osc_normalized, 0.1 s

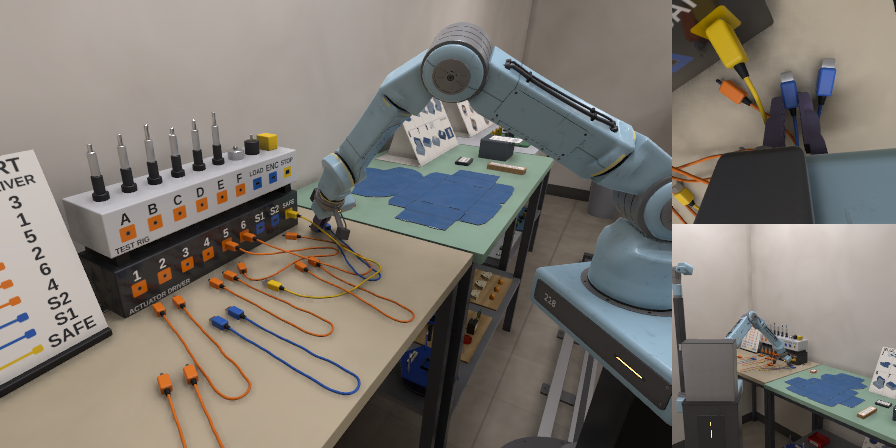R 564 -421 887, 23 -44 -87, -88 -47 0, 15. Base. Camera 733 525 1325, -20 -89 -41, -98 22 1

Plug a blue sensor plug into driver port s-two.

[-0.028, 0.055, 0.110, 0.000, 0.000, 0.000, 1.00, 0.000, 0.000, 0.000]
